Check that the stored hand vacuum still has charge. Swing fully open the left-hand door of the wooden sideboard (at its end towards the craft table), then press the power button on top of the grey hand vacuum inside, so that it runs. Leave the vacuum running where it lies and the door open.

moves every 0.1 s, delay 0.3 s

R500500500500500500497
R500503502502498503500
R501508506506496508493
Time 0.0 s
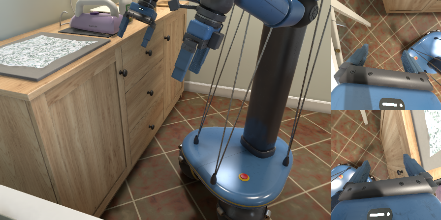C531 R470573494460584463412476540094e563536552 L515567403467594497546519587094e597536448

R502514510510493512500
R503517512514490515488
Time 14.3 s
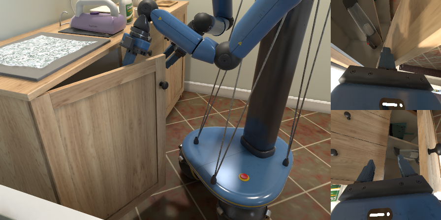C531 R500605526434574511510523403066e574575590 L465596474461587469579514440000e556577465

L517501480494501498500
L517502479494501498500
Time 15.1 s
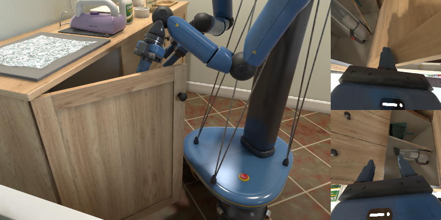C531 R500605526434574511510523403066e574575590 L479597456464582455576498436000e568584459

R488503490499500503484 L519500460492499496500
R482505485498500504500 L518500456492499496500
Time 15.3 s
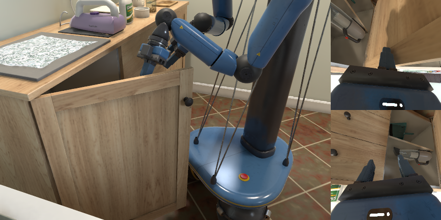C531 R500605526434574511510523403066e574575590 L483597450466580451576493435000e572585457

R476507481497500505485 L516500453493498496500
R470509476497499506500 L514500451493498496500
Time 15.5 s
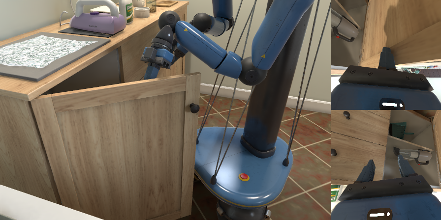C531 R499605525434574511509523403060e574576588 L487597442468578446576487436000e575586455

R465510472497498506482 L511500450493498496500
R462511469497497505500 L508500450494497497500
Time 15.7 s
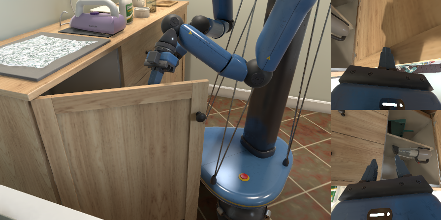C531 R495606522432572510509522403050e574578585 L491597432471575441575480437000e579587453

R461512468497496505479 L505499450495497498500
R460512467496495505500 L502499450496497499500
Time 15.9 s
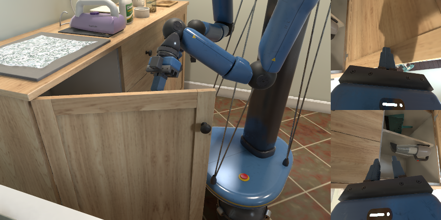C531 R489608517428569508508520402035e573581579 L494597421474573437576475440000e581588450

R460512467496495504500 L498499451496496500500
R460512467496494503500 L495500453496496501500
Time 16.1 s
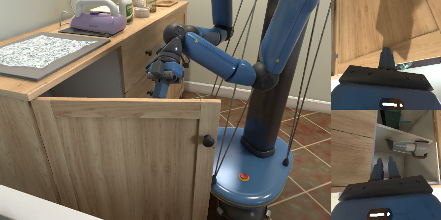C531 R480611510426567505509518402018e570584571 L496597410477571433576471442000e582588449

R460511467495494503500 L493500455497497502500
R461511466495494503500 L491499459498497502500
